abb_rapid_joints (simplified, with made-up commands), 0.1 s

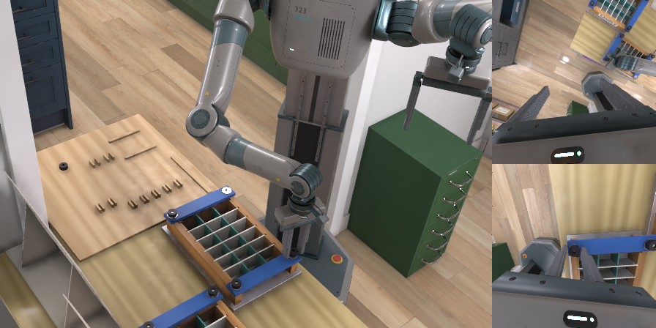R joints 55 2 -73 79 52 -96 29, 573 88 954, 0 0 -100, 66 -75 0, 35. L joints 138 48 -120 92 -60 97 -142, 576 360 1453, 0 0 -100, 0 -100 0, 128. Torso joints 925. Base. Camera 1837 224 2320, -74 -17 -65, -28 96 7
T_ROB_R: MoveAbsJ [54.7,1.7,-73.3,78.9,51.9,-95.7,28.6], v10, fine, tool0;
T_ROB_R: g_MoveTo 34.9;
T_ROB_L: MoveAbsJ [137.9,47.8,-120.3,92.0,-59.6,96.7,-142.4], v10, fine, tool0;
T_ROB_L: g_MoveTo 128.0;
Set_torso [925.4];
Set_base [0.0,0.0,0.0];

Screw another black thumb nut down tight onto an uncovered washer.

T_ROB_R: MoveAbsJ [59.1,2.9,-80.0,78.9,57.8,-91.1,-8.8], v300, fine, tool0;
T_ROB_L: MoveAbsJ [138.0,47.8,-120.3,92.0,-59.6,96.8,-142.4], v10, fine, tool0;
Set_base [0.0,-0.1,0.0];
